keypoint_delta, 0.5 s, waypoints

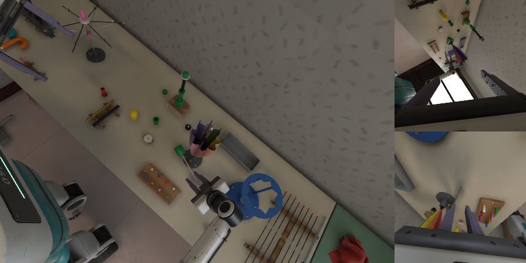R 152 866 171, -31 78 54, -73 18 -66, 30. L -288 524 420, 88 35 -32, 46 -43 78, 128. Base. Camera 935, 18 90 39, 98 -19 0

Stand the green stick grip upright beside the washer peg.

R510508531508518480495500494 L500500500500500500500500500
